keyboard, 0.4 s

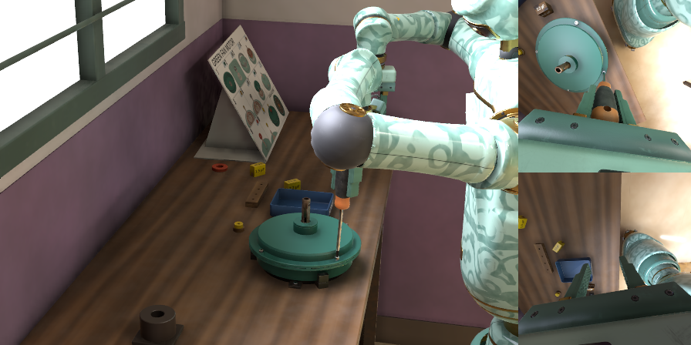R 251 610 1857, 0 100 0, 100 0 -4, 52. L 162 600 1438, -4 100 -1, 60 2 -80, 31. Base. Camera 801, 0 37 93, 100 -1 0

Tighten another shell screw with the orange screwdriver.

L> a4 s2 k1 e51 l1 x9
